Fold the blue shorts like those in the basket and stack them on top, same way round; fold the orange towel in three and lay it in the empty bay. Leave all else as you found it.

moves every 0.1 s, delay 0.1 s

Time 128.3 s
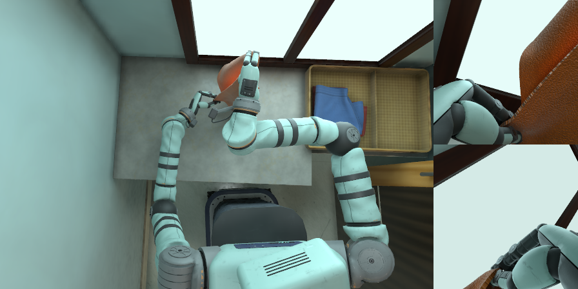C583 R526687326517551585510414550000t513532605i518541605m504538605e589708277 L504784325592536514514501401000t511469605i518458606m504460606e458774223

R524505498495499500500e522504502 L487488503503499510500
R527506499495499500500 L487486504504498511500
R526506499495499500500 L487485503503498511500
R526507499495499500500 L487484503503498511500
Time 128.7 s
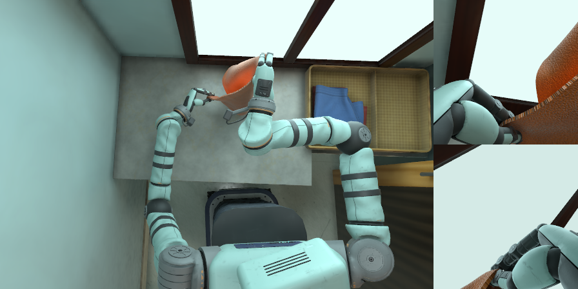C583 R536690326516556581508417555000t513532605i518541605m504538605e599711278 L498780327586549518516508402000t511469605i518458606m504460606e453772224

R525508499495500500500 L487484502504498511500
R524509500494500500500e523505497 L489483502504499511500
R523510500494499500500 L489482502503499511500
R523511500495499500500 L490481501503498511500
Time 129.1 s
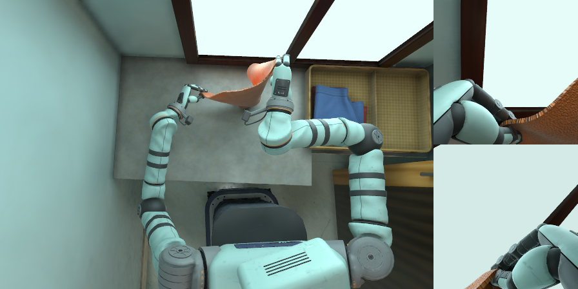C583 R547694327515563577507422562000t513532605i518541605m504538605e609714277 L492773329576561522516516403000t511469605i518458606m504460606e449769226

R523512500495499500500 L490481500504498512500
R522512500495499500500 L491479501504498512500
R522513501494499500500e523503494 L492478501504498511500
R521514501494499500500e523502493 L492478501504499511500
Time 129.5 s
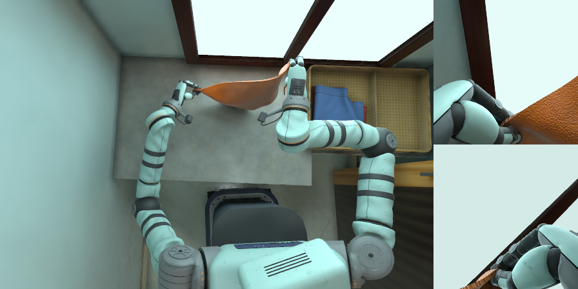C583 R556701327513568572506427568000t513532605i518541605m504538605e619717274 L487766330563572528516524404000t511469605i518458606m504460606e446766228

R520515501494499500500e522503493 L493478501503499512500
R520515501494499500500e521503492 L494477501503498512500
R519516501494499500500e520504491 L494477501504498512500
R518516501495499500500e519503491 L495475501504498512500
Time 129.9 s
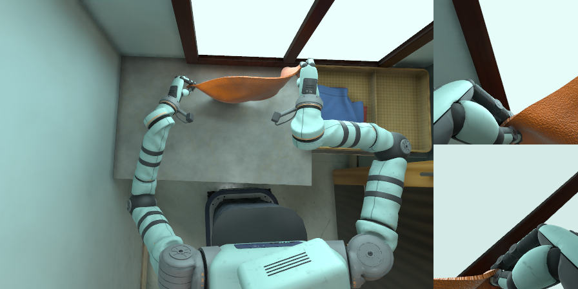C583 R566709328512575565504434575000t513532605i518541605m504538605e629719270 L483756331547582534513532406000t511469605i518458606m504460606e443761232

R516517500495499500500 L496475500504498512500
R515518500494499500500 L499474501504498512500
R514518501494499500500 L501474501504498512500
R513519501494499500500 L502475501503499512500
